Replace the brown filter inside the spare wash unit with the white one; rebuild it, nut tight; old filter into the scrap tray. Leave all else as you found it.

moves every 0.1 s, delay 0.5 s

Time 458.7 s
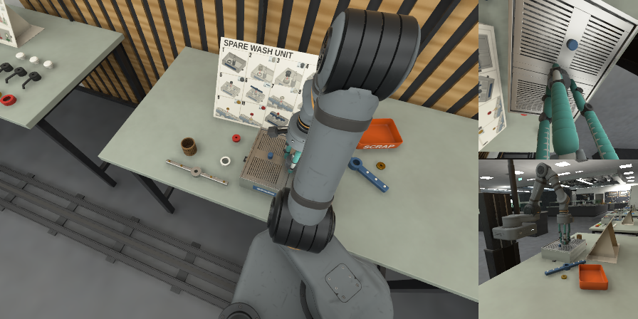C560 R546666343500600500563500423046e538543311

hold
hold
R500492500
R500478499
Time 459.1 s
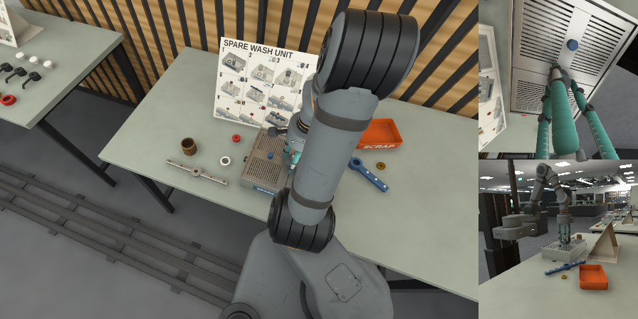C560 R546666343500600500563500423058e538543311

R509469500500502500500
R523470503500506500500
R538479506500509500500
R549488508500512500500
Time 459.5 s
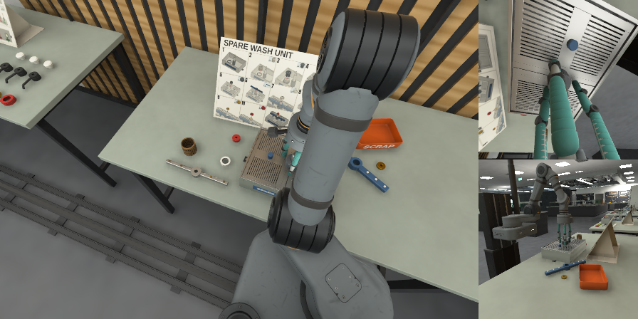C560 R546666343500600500563500423066e538542310

R555497508499513500500
R555503508499513500500
R554508508500513500500
R554512508500513500500
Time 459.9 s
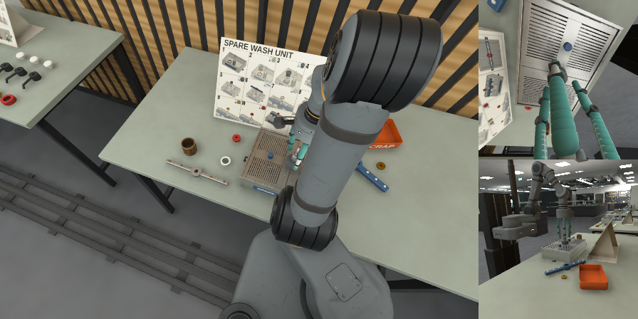C560 R555653344500600501557500418066e541539303

R552517507501512499500e535515519
R551521507501512499500e535518518
R545527507501511499500
R541534507500510499500
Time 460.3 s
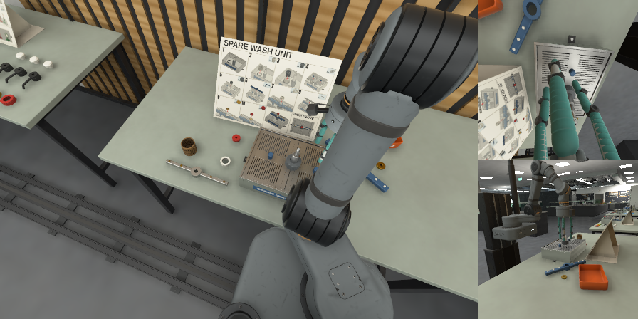C560 R576653347500600499542500409066e556541309

R531535505501507499500
R517531503501504499500
R506520501
R500508501
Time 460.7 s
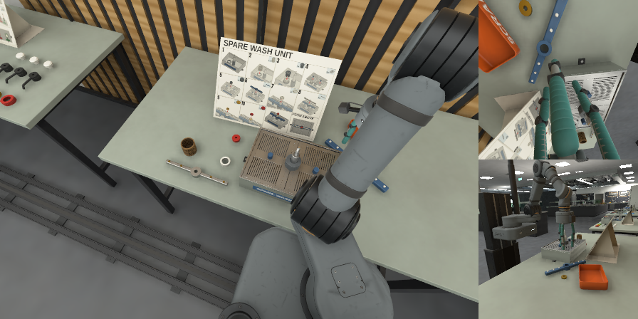C560 R598661350499600499525500403066e572549318

R499502500
hold
hold
R499509501500500500497
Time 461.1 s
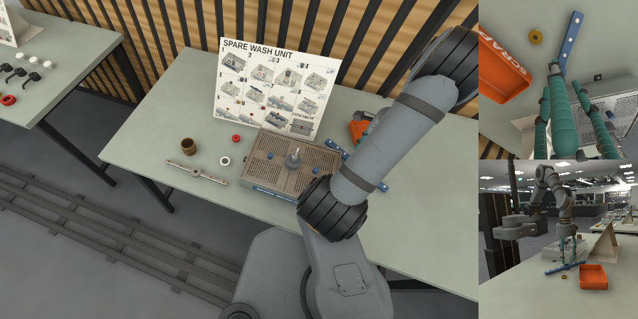C560 R609675352499600499516499401066e582558324

R499517501
R499520500
R500517500
R499510500
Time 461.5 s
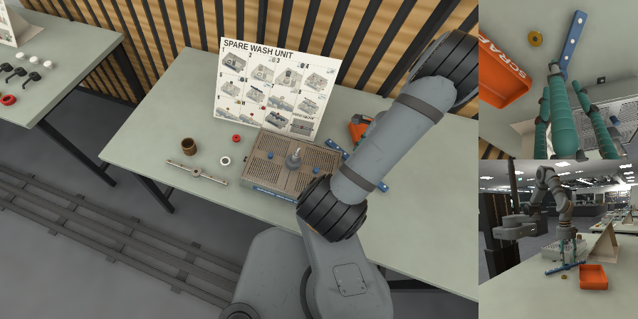C560 R609676352500600500516500401066e582558324

hold
hold
hold
R501500500500501500460
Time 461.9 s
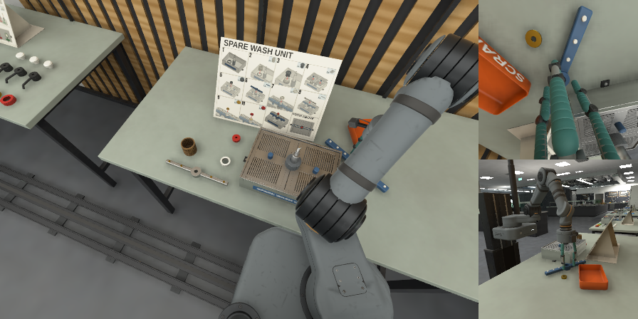C560 R609683352499600499516500401063e585563327

R500500500500501500460
R500500500500500500460
R500500500500500500460
R500500500500500500460
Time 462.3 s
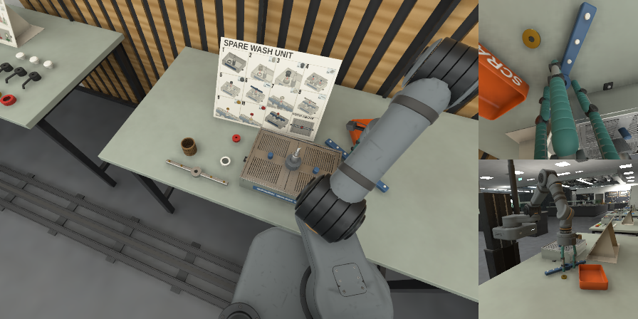C560 R609685352500600500516500401063e585563327

R500500500500500500490
R500500500500500500490
R500500500500500500490
R500493500
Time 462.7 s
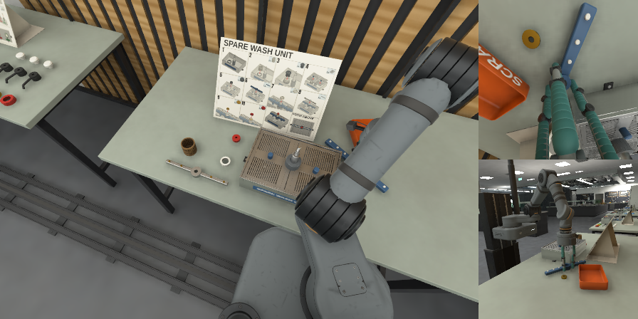C560 R609685352500600500515500401050e585563327

R500480500
R499466499500499500500
R496454499
R491449498500498500500
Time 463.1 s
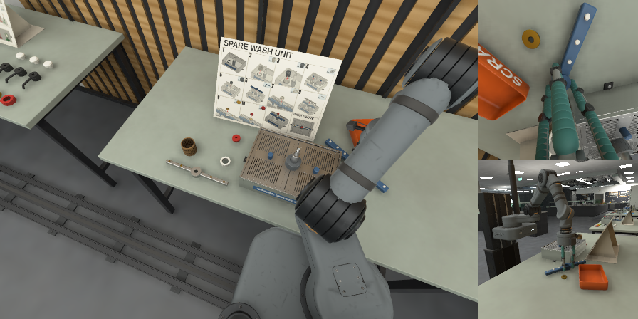C560 R609684352499600500515500401049e585563327

R486448498499497500500
R479450497499495500500
R473454497499494501500
R466458496499492501500
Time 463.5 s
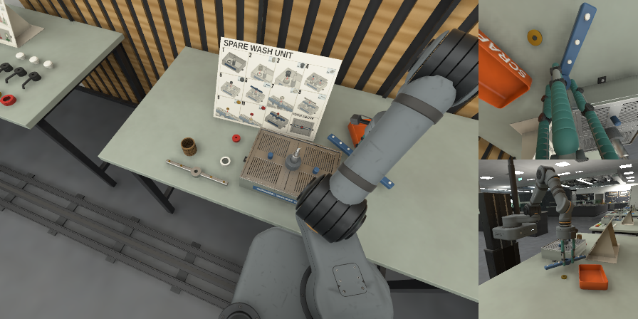C560 R608671352500600501516501401049e580555322

R461462495499490501500
R457468494499490501500
R453472494499489501500
R450477493499488501500
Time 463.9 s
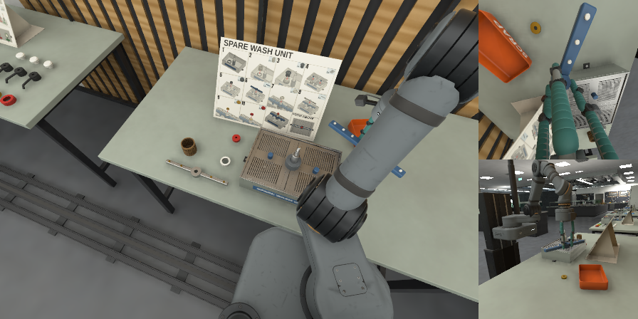C560 R600649351501600501523501403049e567544312

R448482493499487500500
R447488493499487500500
R446494493499487501500
R451501493499488501500
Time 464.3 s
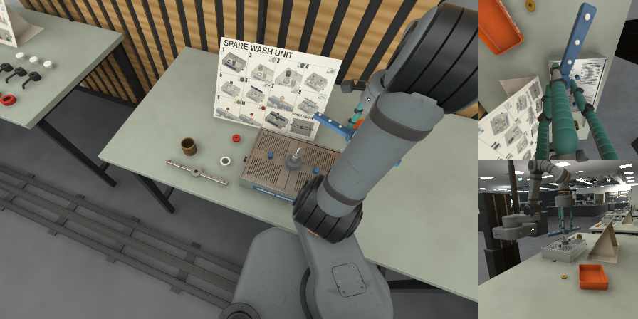C560 R582634349500600501537501407049e553538301

R459510495500490501500
R472521497500493501500
R488533499
R498536500
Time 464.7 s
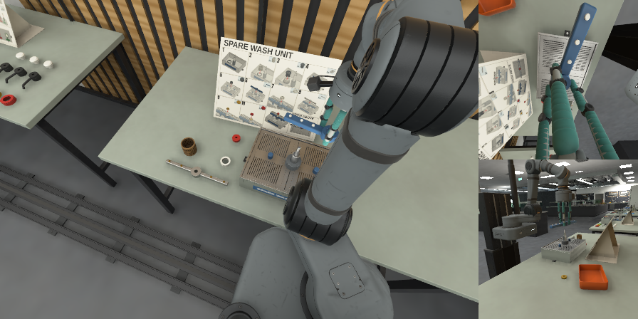C560 R559629345501600500555500416049e541536292

R501532500
R500520500
R500508500
hold
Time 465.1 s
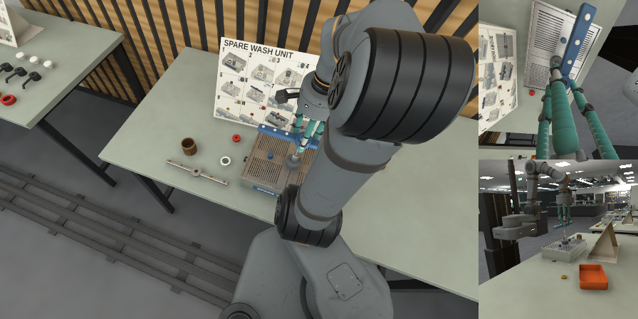C560 R547638344501600500563499422049e536537293

hold
hold
hold
R500504500
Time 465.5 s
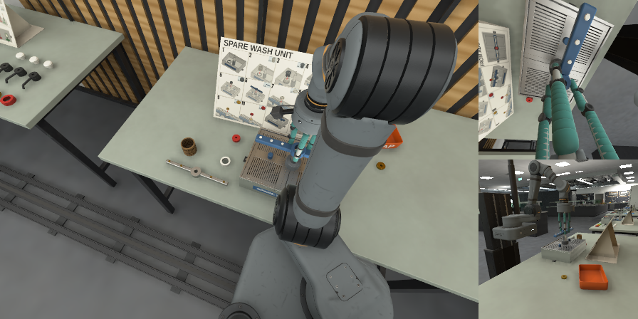C560 R547647344500600500563500422049e537538298

R501508500
R501508500
R500505500
R500504500
R500503500
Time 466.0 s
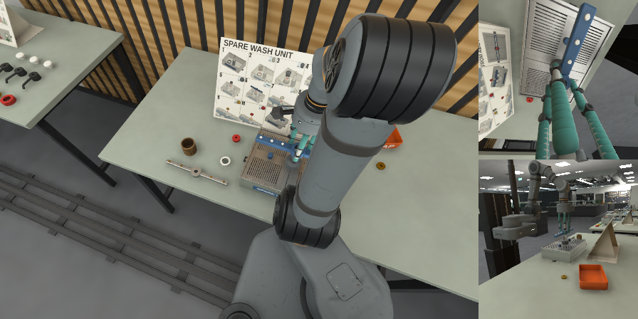C560 R547647344500600500563500422048e537538298

R501502500
hold
hold
R500511500
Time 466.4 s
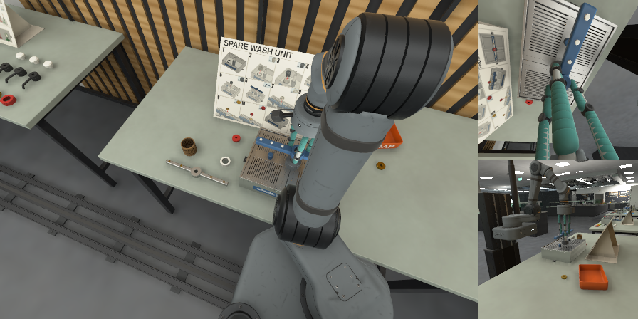C560 R547651344500600500563500422048e537538300

R500522500
R500521500
R500513500
R501506500
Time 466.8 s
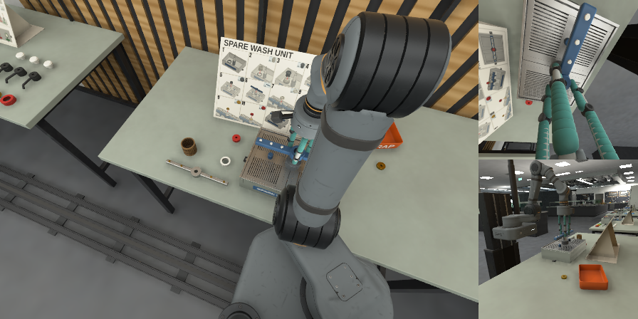C560 R547651344500600500563500422048e538538300

hold
R500502500
hold
R500502500500500500515
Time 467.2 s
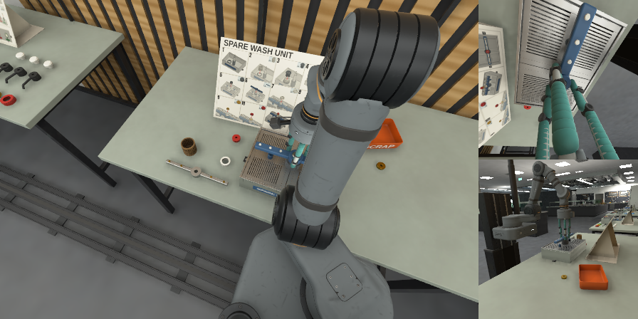C560 R547659343500600500563500422048e538540306

hold
hold
R500500500
hold
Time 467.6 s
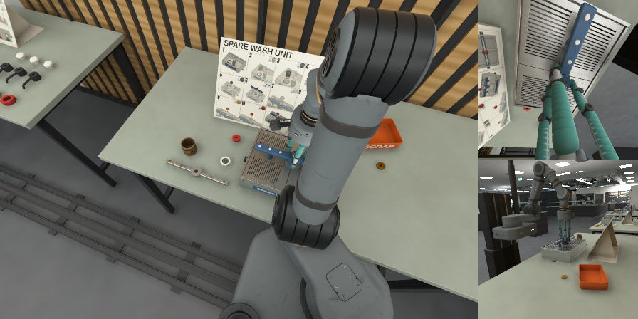C560 R547659344500600500563500422048e539540307

hold
R500497501
R500485500e494497488
R500471499
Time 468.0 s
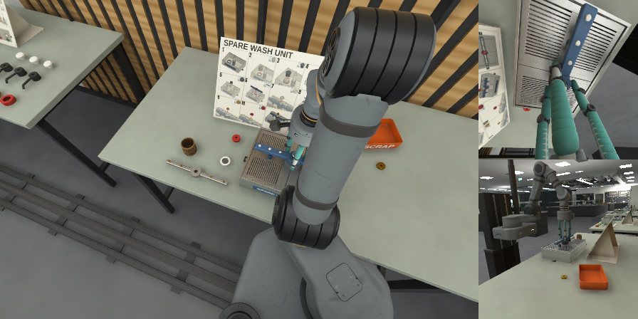C560 R547660343500600500563500422064e539541307

R497461499
R493456501
R481459504
R467467506
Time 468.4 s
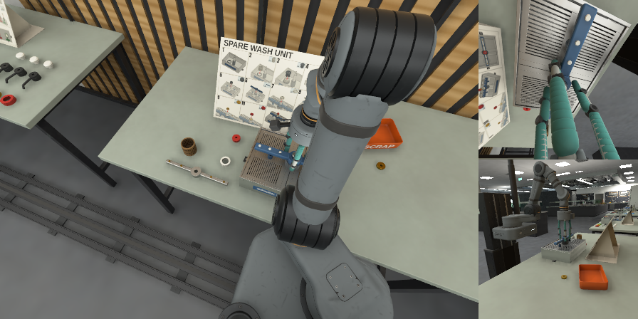C560 R547658344500600500563500422064e538540304

R456482508
R451497509
R450509510
R452517510
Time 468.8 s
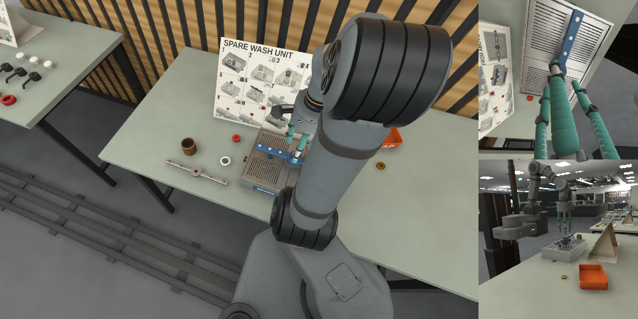C560 R545641344500600501563501422064e534537293

R453523509
R456528508
R459532507
R463536507
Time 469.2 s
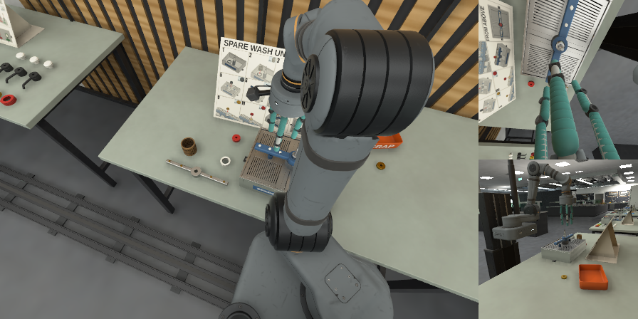C560 R526635348500600500563499422064e526538295

R466540507
R471543506
R477545505
R482545503
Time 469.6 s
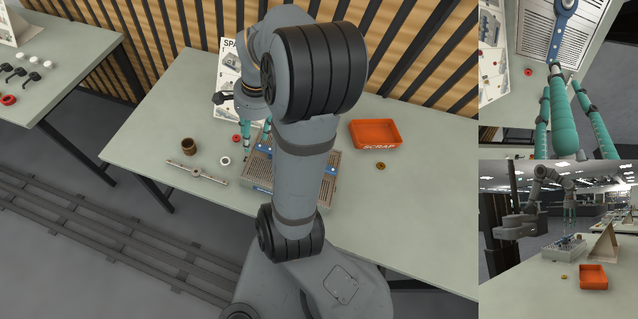C560 R507646351501600499563499422064e516542304

R490537502
R495527501
R499514500
hold
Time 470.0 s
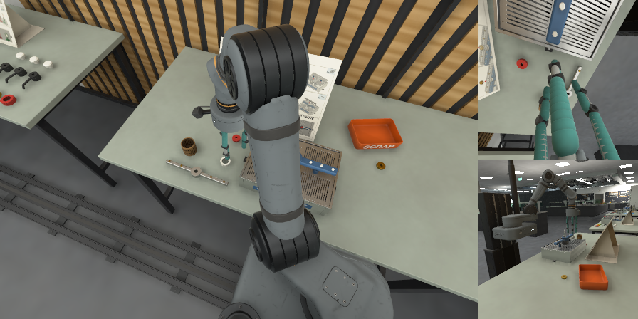C560 R493664354501600499563498422064e506551315

R500500500
hold
R500502500500500500490
R500507500
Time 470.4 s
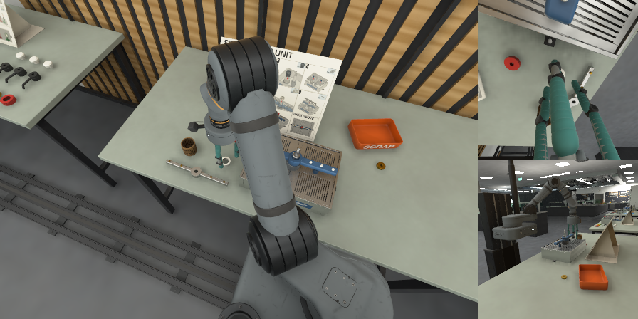C560 R489678354500600499563499422064e502558320

R500513500
R500515500
R500513499
R500507499
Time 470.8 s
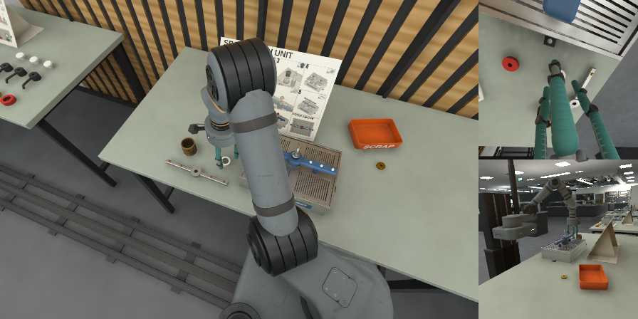C560 R489679354500600500563500422064e502558320

hold
hold
R500500500500500500460
R500500500500500500460
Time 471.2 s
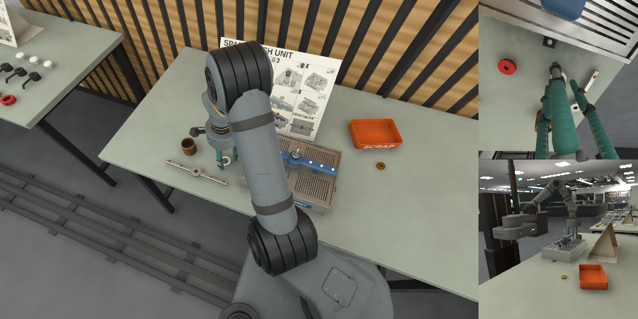C560 R489684354500600499563499422054e501562323

R500500500500500500460
R500500500500500500460
R500500500500500500460
hold
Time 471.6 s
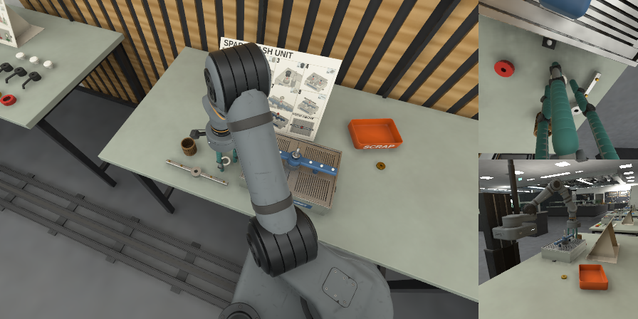C560 R489685354500600500563500422051e501562323

hold
hold
R500498500
R500487500
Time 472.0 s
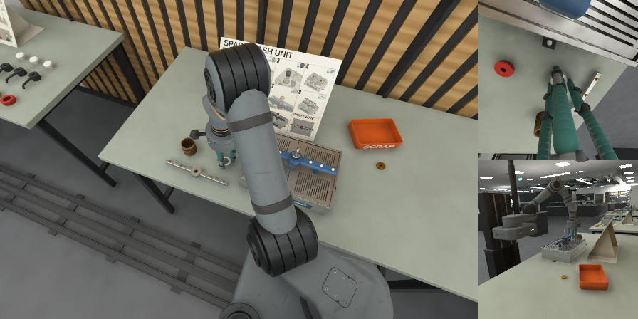C560 R489685354500600500563500422035e501562323

R502473500
R507461498
R512454497
R519454496
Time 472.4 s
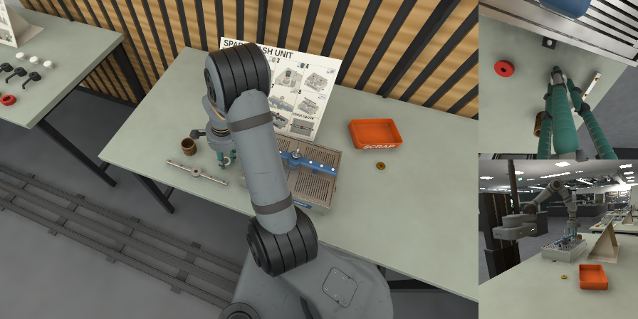C560 R489684354500600500563500422034e501562323

R526456495
R532460493e522481475
R536463492
R539466491
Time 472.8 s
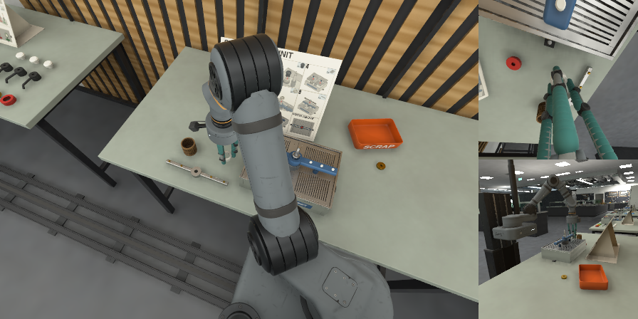C560 R493666353500600501563501422035e506552315

R542470492
R545473492
R547476491
R548480490
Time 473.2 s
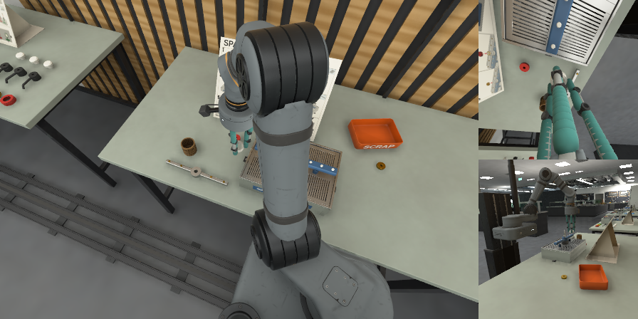C560 R507649351499600501563501422035e516542304

R549484490
R547491491
R542499492
R528513494
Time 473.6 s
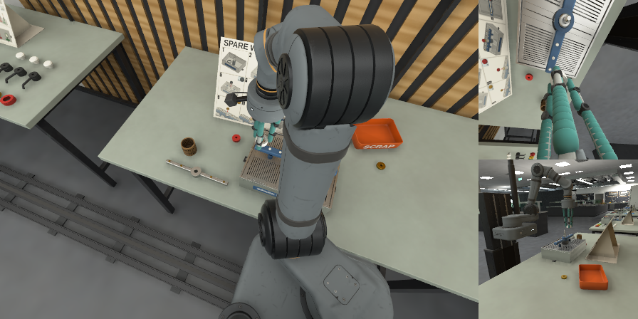C560 R523638347499600501563501422035e526538294

R513524497
R504527500
R500524500
R500513500
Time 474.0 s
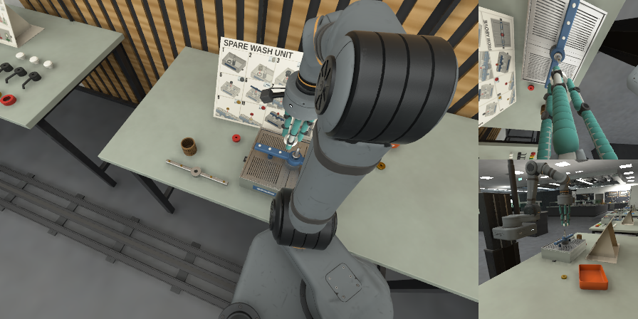C560 R543634344499600500563501422035e534536290

R500504500
hold
hold
R500507500
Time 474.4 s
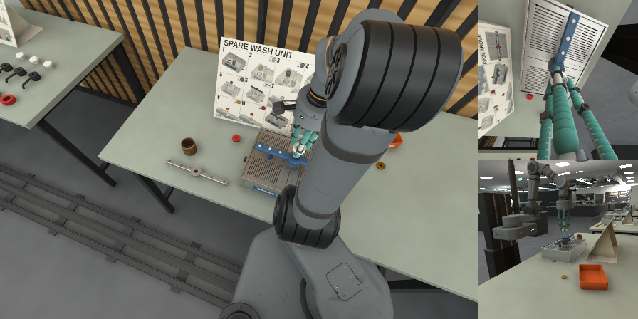C560 R547645343500600499563499422035e536537296

R499514500
R499514500
R500511500
R500510500
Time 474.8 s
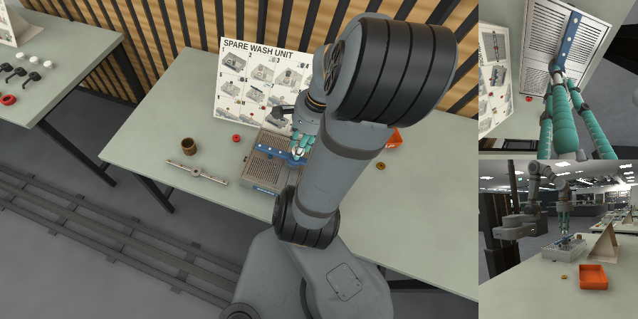C560 R547646343500600500563500422035e536537296

R500509500
R500505500
hold
hold
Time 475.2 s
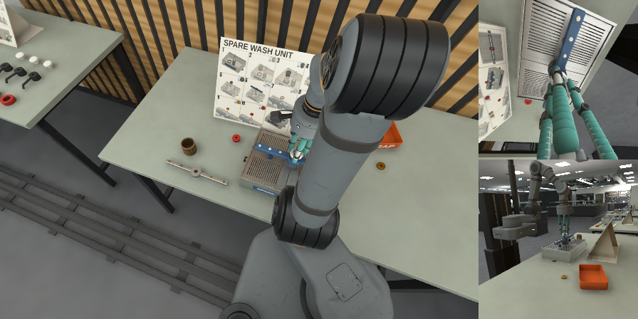C560 R546651343500600499563500422035e537538300

R500502500500500500519
hold
hold
R500500500
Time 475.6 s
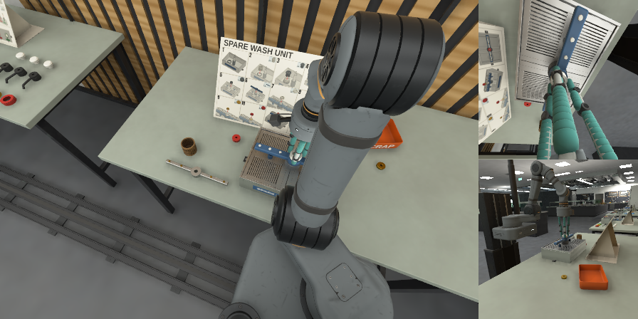C560 R546653343500600500563500422035e537539302

hold
hold
R500492500
R500477500
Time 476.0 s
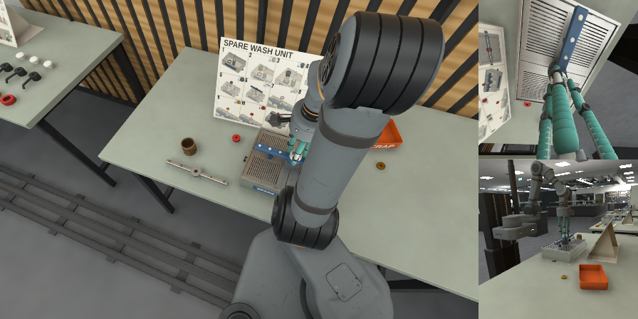C560 R546654343500600500563500422045e537539302

R496464500
R488457500
R476461500
R462471500
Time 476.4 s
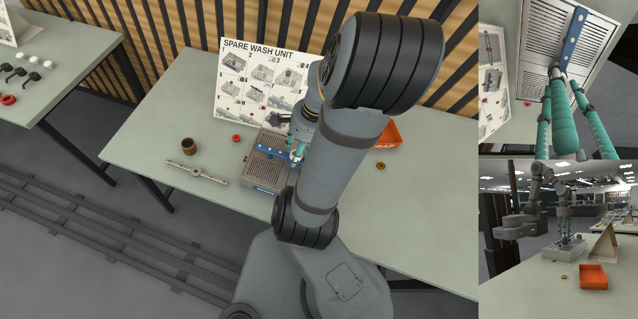C560 R546652343500600500563500422054e537538300

R453486500
R449500501e478501501
R448511501
R449517500
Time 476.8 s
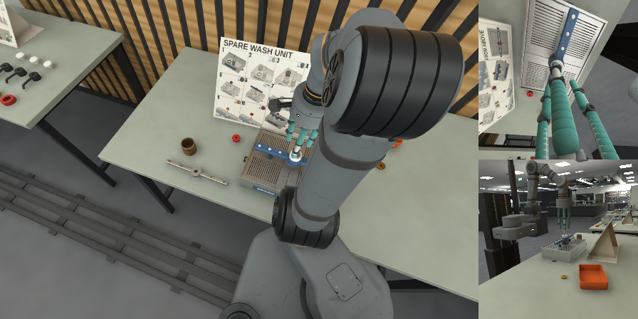C560 R541636343500600501563500422054e533536290

R452521501
R454524501
R455526501
R455528500
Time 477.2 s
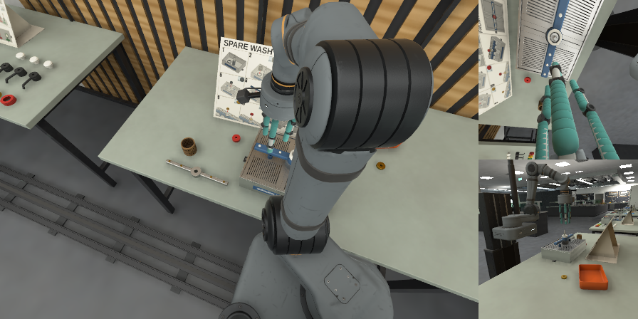C560 R518635343501600499563499422054e525537290

R456529501
R457531501
R458532501
R459534501
